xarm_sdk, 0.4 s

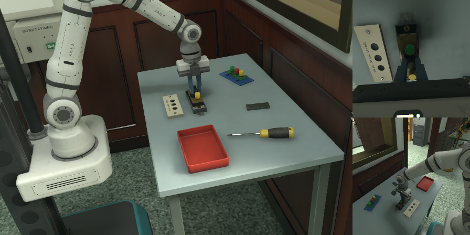R 530 54 818, 1 1 -100, 100 -8 1, 17. Base. Camera 240 -1089 1414, 15 84 -51, 96 -24 -12
arm.set_servo_cartesian([530.1, 54.1, 817.6, 179.4, -0.4, 85.4])
arm.set_gripper_position(131)
base.move(0.0, 0.0, 0.0)

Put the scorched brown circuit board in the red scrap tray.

arm.set_servo_cartesian([509.3, -27.8, 840.0, 179.5, -0.4, 85.4])
arm.set_gripper_position(112)
